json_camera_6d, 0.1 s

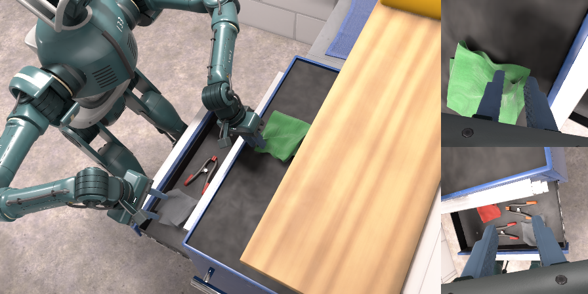R -150 140 1009, 50 30 81, -41 91 -8, 40. L 99 -11 1154, 51 52 68, -74 -14 66, 24. Base. Camera 1417, -12 -50 -86
{"right": {"position": [-0.150, 0.140, 1.009], "rotation": [0.761, 0.294, -0.578, -0.411, 0.908, -0.078], "gripper": 0.040}, "left": {"position": [0.099, -0.011, 1.154], "rotation": [-0.442, 0.841, -0.313, -0.737, -0.142, 0.660], "gripper": 0.024}, "base": [0.000, 0.000, 0.000]}

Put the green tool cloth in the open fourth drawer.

{"right": {"position": [-0.150, 0.140, 1.009], "rotation": [0.761, 0.294, -0.578, -0.411, 0.908, -0.078], "gripper": 0.040}, "left": {"position": [0.092, -0.007, 1.147], "rotation": [-0.442, 0.841, -0.313, -0.737, -0.141, 0.661], "gripper": 0.024}, "base": [0.000, 0.000, 0.000]}
